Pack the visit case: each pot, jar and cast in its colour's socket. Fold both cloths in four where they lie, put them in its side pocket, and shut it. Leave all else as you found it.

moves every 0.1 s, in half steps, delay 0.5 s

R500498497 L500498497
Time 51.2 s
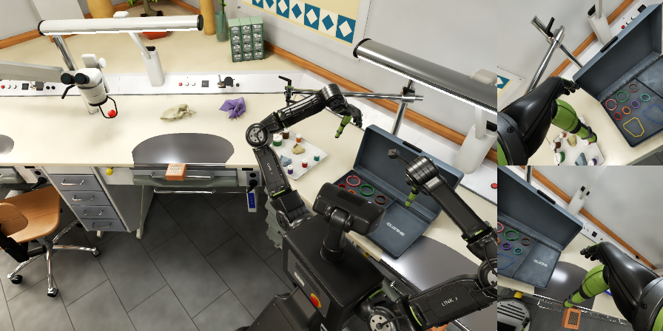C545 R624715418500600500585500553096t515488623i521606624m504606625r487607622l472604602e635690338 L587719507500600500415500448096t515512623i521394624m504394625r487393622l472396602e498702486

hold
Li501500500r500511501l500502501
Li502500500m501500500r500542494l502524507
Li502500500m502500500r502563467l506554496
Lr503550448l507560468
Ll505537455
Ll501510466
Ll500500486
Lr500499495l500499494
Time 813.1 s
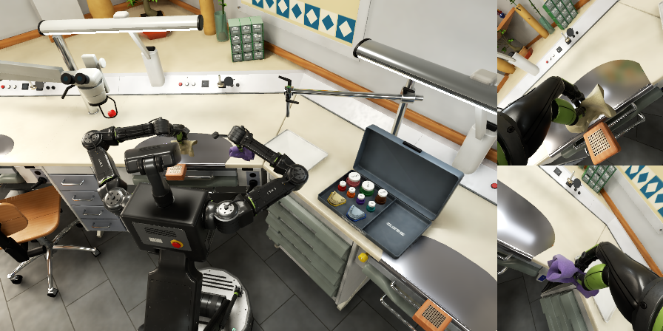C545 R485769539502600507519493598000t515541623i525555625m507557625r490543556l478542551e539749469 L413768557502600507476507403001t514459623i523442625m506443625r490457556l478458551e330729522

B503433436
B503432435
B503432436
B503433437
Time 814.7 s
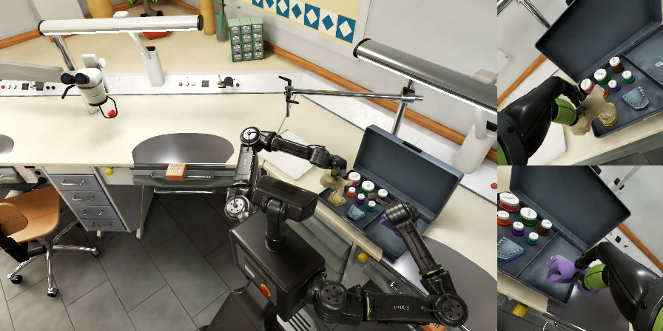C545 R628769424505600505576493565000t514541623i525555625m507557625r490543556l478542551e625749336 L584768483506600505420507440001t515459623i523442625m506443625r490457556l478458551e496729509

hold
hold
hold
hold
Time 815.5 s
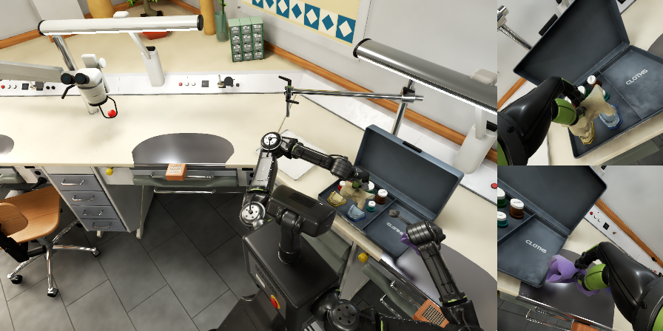C545 R637769409506600504580493559000t514541623i525555625m507557626r490543556l478542551e629749321 L596768470506600504417507445001t515459623i523442625m506443625r490457556l478458551e511729501

hold
hold
hold
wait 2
R499498507501500499500 L499498507500502500500
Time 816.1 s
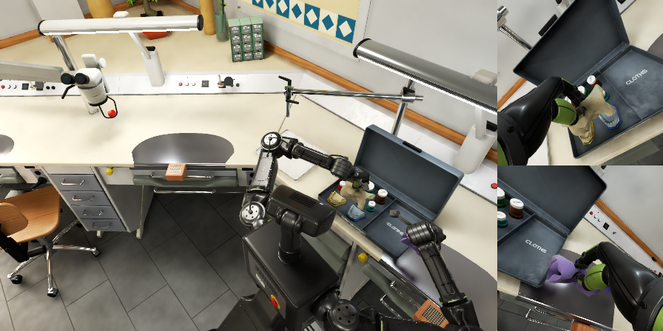C545 R637769409506600504580493559000t514541623i525555625m507557626r490543556l478542551e629749321 L597768470506600504417507445001t515459623i523442625m506443625r490457556l478458551e511729501

R502500515 L499496516500506500500
R504502525503498497500 L499496526500512500500
R506502535505498494500 L499496534500516500500
R506502538504498493500 L499496540500516500500
R506502538504498493500 L499496540499516499500
R506502538505498494500 L499496537500516497500
R506502538505498494500 L499494537501516499500
R506502538505496494500 L499494537500516500500
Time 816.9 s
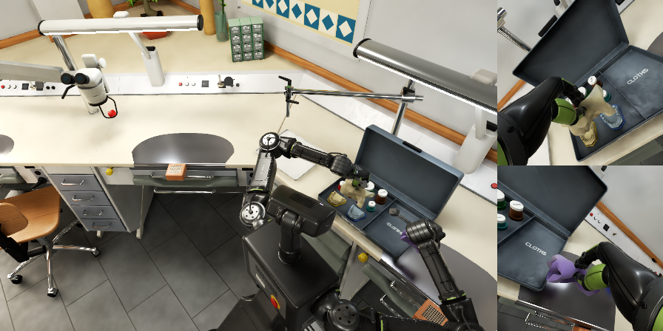C545 R638769413507600506580491560000t514541623i525555625m507557626r490543556l478542551e629750325 L597768474506600504413507451001t515459623i523442625m506443624r490457556l478458551e507731503

R508502536505496494500 L501496538500516500500
R506504535505498494500 L501496538500516500500
R503508535507500493500 L501494535500516500500
R500512533507500493500 L501494535500516500500
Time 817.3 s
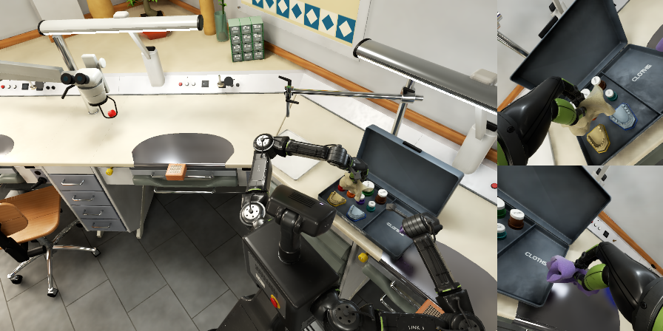C545 R640770422512599509578485561000t514541623i525555625m507558626r490543556l478542551e630751331 L597767483507600503408507461001t515459623i523442625m506443624r490457556l478458551e502734505

R497514530505500494500 L499496534501514499500
R496514529505500494500 L499496526501510499500
R496514529507500493500 L499496516500508500500
R496514529507500493500
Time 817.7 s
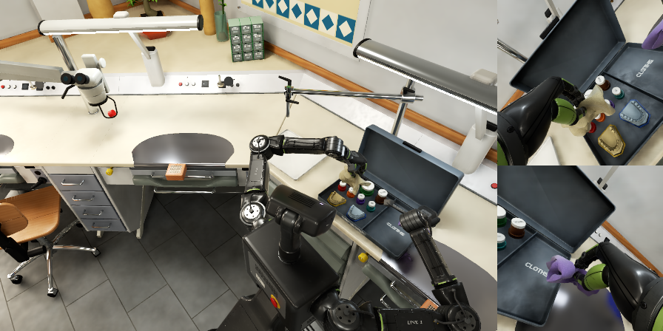C545 R642771430516598513576480562000t514541623i525555625m507558626r490543556l478542551e630752337 L598767491507600502404507473001t515459623i523442625m506444624r490457556l478458551e499736505

R496516529505500494500e497504524
R496516529505500494500e497506521
R496514529507500493500
R496516529504500493500
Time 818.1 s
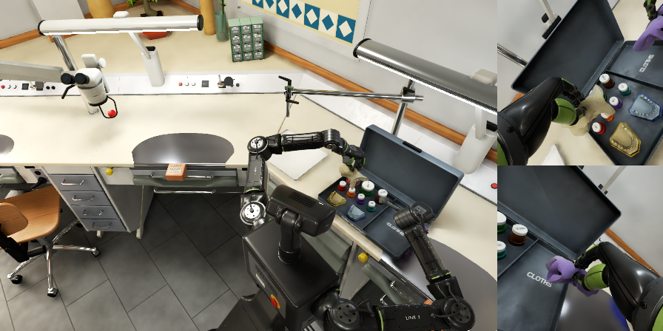C545 R642774438520596517575474561000t514541623i525555625m507558626r490543556l478542551e630755342 L598766498507600501402507482001t516459623i523442625m506444624r490457556l478458551e497737506

R496514529505500494500
R498510520505500494500
R498506511
hold
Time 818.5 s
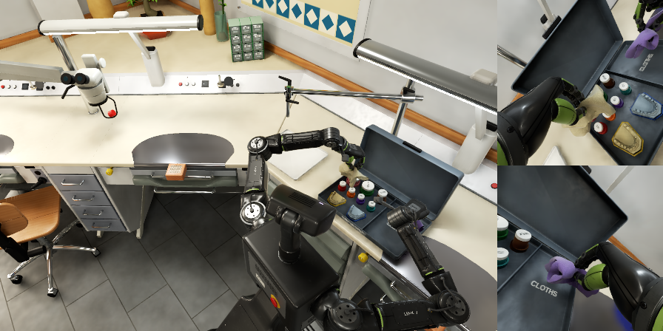C545 R641778445525595520573468560000t514541623i525555625m507558626r490543556l478542551e629757346 L598766499507600501402507483001t516459623i523442625m506444624r490457556l478458551e497737506

hold
R500498497
hold
hold
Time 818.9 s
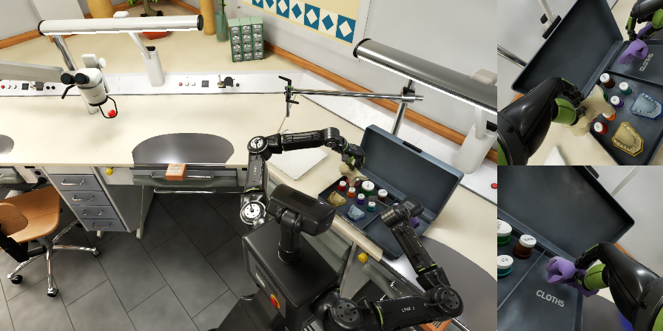C545 R641781450529593523572463559000t514541623i525555625m507558626r490543556l478542551e628759350 L598766499507600501402507483001t516459623i523442625m506444624r490457556l478458551e497737506

hold
R500498494
L501498496
R501498496
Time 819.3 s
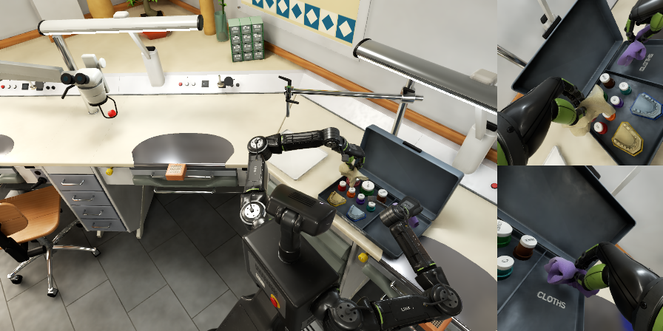C545 R641781451529593523572463559000t514541623i525555625m507558626r490543556l478542551e628759351 L598766499507600501402507483001t516459623i523442625m506444624r490457556l478458551e497737506

hold
hold
hold
hold
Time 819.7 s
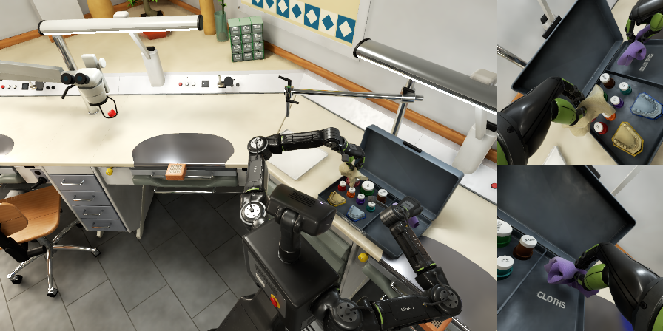C545 R641781451529593523572463559000t514541623i525555625m507558626r490543556l478542551e628759350 L598766499507600501402507483001t516459623i523442625m506444624r490457556l478458551e497737506

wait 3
R498502496
R497508495
R495516493501500499500
R494520495
R494522495501500499500
R493524493
R494522492
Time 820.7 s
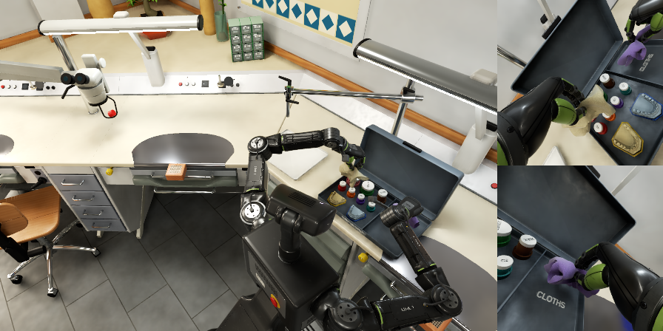C545 R641782450529593523572463559000t514541623i525555625m507558626r490543556l478542551e628760350 L598766498507600501402507483001t516459623i523442625m506444624r490457556l478458551e498737506

R492520491
R488516489
R485512487e501504493
R484512485e501502493 Le501494499
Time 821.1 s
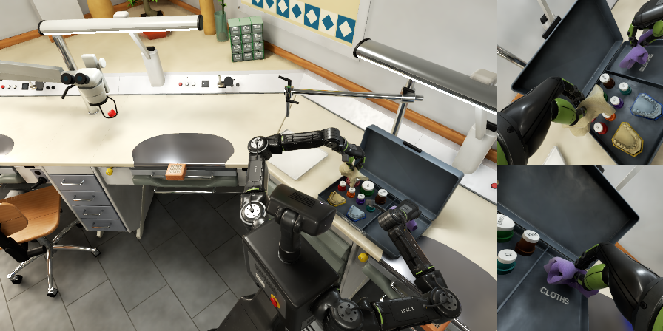C545 R640787450530592524572462558000t514541623i525555625m507558626r490543556l478542551e628763349 L598766498507600501402507483001t516459623i523442625m506444624r490457556l478458551e498737506

R484512485
R486512485499500501500
R486512485
R485510487497500503500
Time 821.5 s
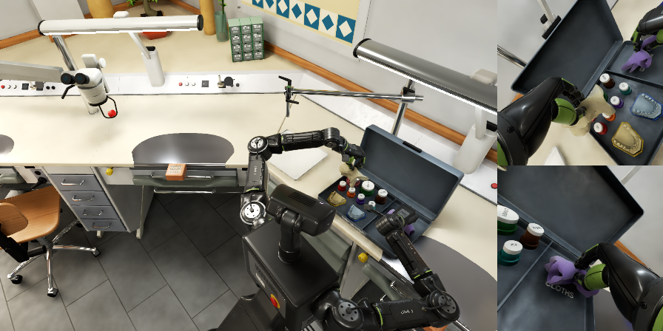C545 R638791448530592524572461558000t514541623i525555625m507558626r490543556l478542551e627766347 L598766498507600501402507483001t516459623i523442625m506444624r490457556l478458551e498737506

R485508487496500504500
R485506487496500507500
R485506487495500509500
R484506485493500507500
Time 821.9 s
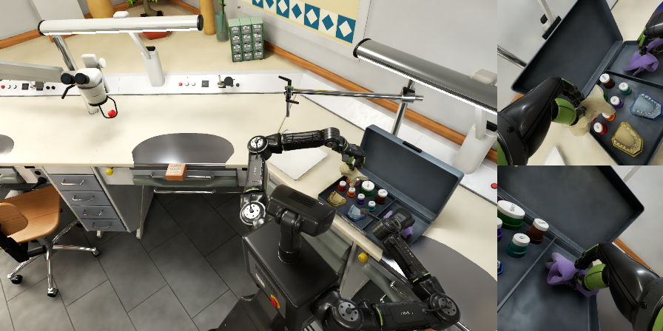C545 R635794445530593524572462558000t514541623i525555625m507558626r490543556l478542551e627767346 L598766498507600501402507483001t516459623i523442625m506444624r490457556l478458551e497736506

R484506485493500507500
R485506487493500507500
R485504487492500509500
R487504488492500512500
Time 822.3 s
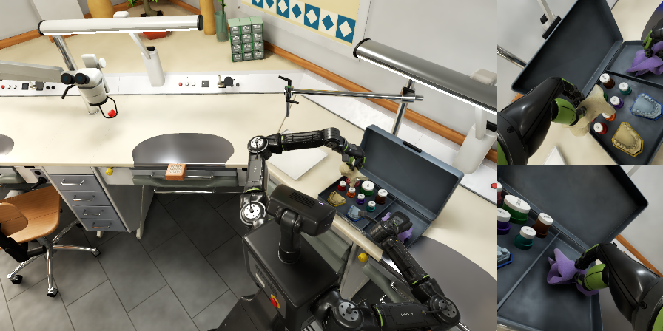C545 R632797443526594521573467559000t514541623i525555625m507558626r490543556l478542551e627768345 L598766498507600501402507483001t516459623i523442625m506444624r490457556l478458551e497736506

R488502489490500515500
R491504489488500516500
R490502491488500513500
R491502492491500510500
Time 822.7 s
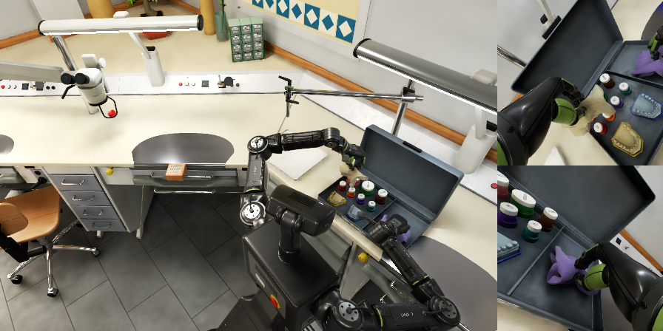C545 R628799440520597516575474561000t514541623i525555625m507558626r490543556l478542551e627768345 L598766498507600501402507483001t516459623i523442625m506444624r490457556l478458551e497736506

R494500495493500507500e502490504
hold
hold
R500498497
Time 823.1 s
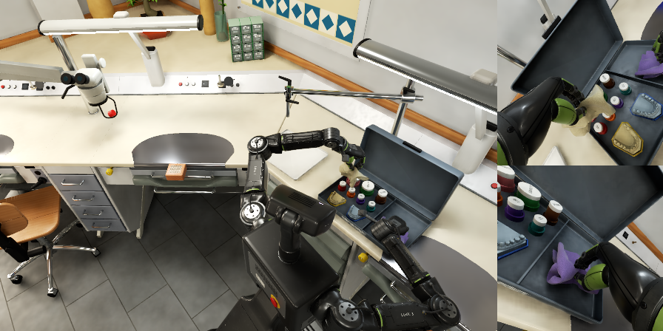C545 R625800438510599508577487563000t514541623i525555625m507558626r490543556l478542551e627767346 L598766498507600501402507483001t516459623i523442625m506444624r490457556l478458551e497736506

hold
hold
R500502497500502503500
R500506497499504504500
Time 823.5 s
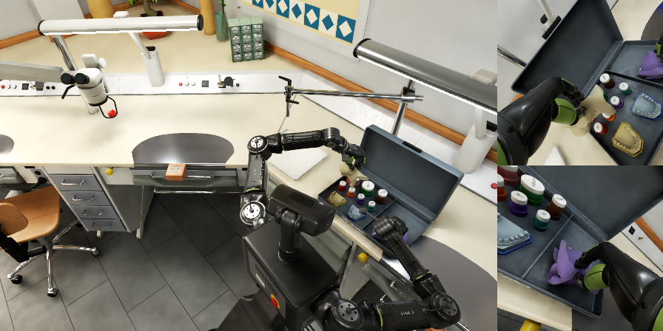C545 R624800437506600504577493563000t514541623i525555625m507558626r490543556l478542551e628765347 L598766498507600501402507483001t516459623i523442625m506444624r490457556l478458551e497736506

R500508497496506504500
R500508497496506504500
R500510497496504504500
R500510497496504504500
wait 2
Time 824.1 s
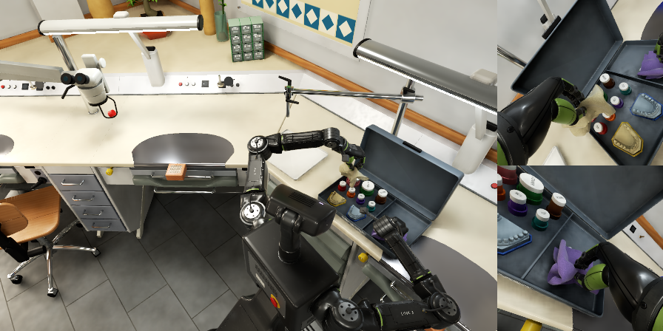C545 R624801437504600503579495562000t514541623i525555625m507558626r490543556l478542551e627766348 L598766498507600501402507483001t516459623i523442625m506444624r490457556l478458551e497736506

hold
hold
Rt504518493i497491496m498490495r500499502l500499501
Rt502504498i498499499m499497498r500499504l501499503
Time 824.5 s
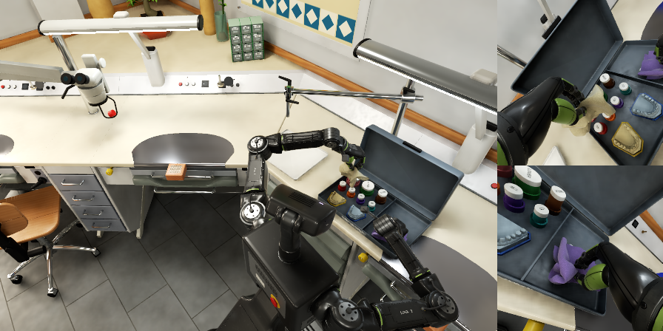C545 R624803437501600500581499559000t514541623i525555625m507557625r490543556l478542551e627766349 L598766498507600501402507483001t516459623i523442625m506444624r490457556l478458551e497736506

Rt501493501i499506500m499504500r500497507l501497506
Rt502490501i500508500m500505500r500498507l501498507
Rt501489502i500508501m500507501r500499505
R500500497t501490501i500509501m500508501l500500502
R500500497501500499500t500494500i500509500m500509500r500500502l500500501
Ri500509500m500509501r500500501
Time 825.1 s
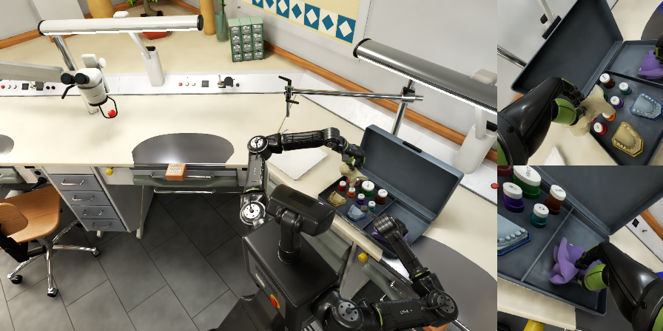C545 R624803437501600500581500559003t514539623i523556625m506558625r490541560l478540554e627766349 L598766498507600501402507483001t516459623i523442625m506444624r490457556l478458551e497736506

Rt500496500i500509500m500509501
Rt500497500m500507500
Rt500495500i500506500m500509500
hold
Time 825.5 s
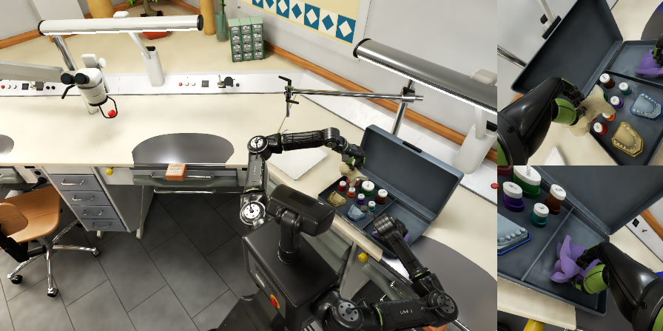C545 R624803437501600500581499559025t515527625i523567625m506566625r490540565l478539559e627766349 L598766498507600501402507483001t516459623i523442625m506444624r490457556l478458551e497736506

Rt500495500i500505500m500507501
hold
Rt500495500i500505500m500506501
Ri500502500
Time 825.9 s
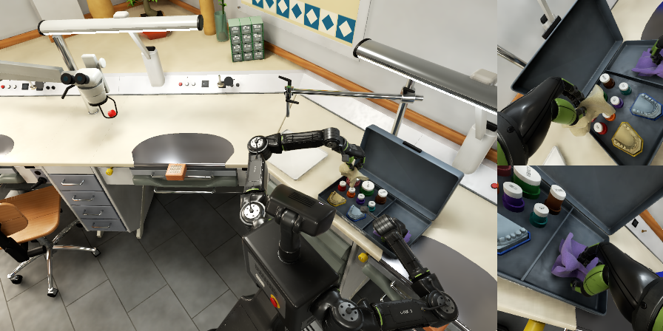C545 R624804437501600500581499559037t515523624i523576625m506575625r490540566l478539559e627767349 L598766498507600501402507483001t516459623i523442625m506444624r490457556l478458551e497736506

Ri500498500
Rm500502500
Ri500497500m500501500
Rm500500501
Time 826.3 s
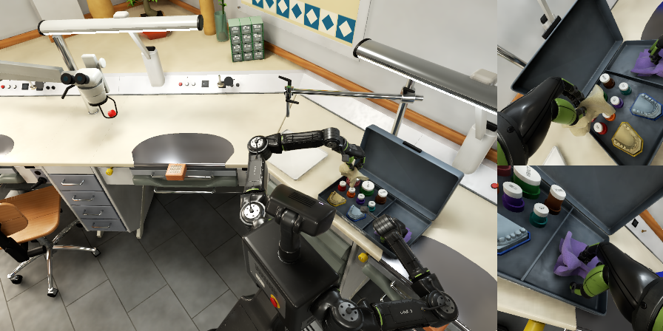C545 R624803437501600500581499559048t515518624i523581625m506580625r490540566l478539559e627767349 L598766498507600501402507483001t516459623i523442625m506444624r490457556l478458551e497736506

Ri500498500m500499501
Rt500499500
R500492500500496500500
R503484500500492500500t500501500
R503476500501492501500t501500500m500498500
R503474500501494501500t501500500m500499500
R506472500t500505500i500497500m500497499
R506472500t499503500m500496500
